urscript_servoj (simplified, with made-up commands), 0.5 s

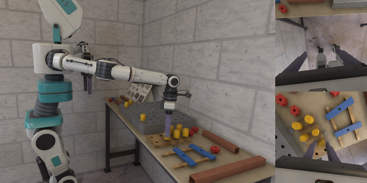R joints 80 60 -89 46 -88 82 -155, 500 -594 63, 0 0 -100, -64 -77 0, 43. L joints 113 32 -105 137 101 -74 101, 269 100 157, 0 0 -100, 0 -100 0, 128. Torso joints 389. Base. Camera -25 -1230 424, 47 86 -19, 88 -47 3
right: servoj([1.4016, 1.0528, -1.5461, 0.8021, -1.5426, 1.4278, -2.6989])
right: rq_move(169)
left: servoj([1.9668, 0.5572, -1.8402, 2.3902, 1.7677, -1.2935, 1.7614])
left: rq_move(0)
set_torso([0.389])
set_base([0.000, 0.000, 0.0000])

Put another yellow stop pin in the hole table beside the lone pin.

right: servoj([1.3746, 1.0406, -1.5451, 0.7801, -1.5347, 1.4013, -2.7097])
right: rq_move(249)
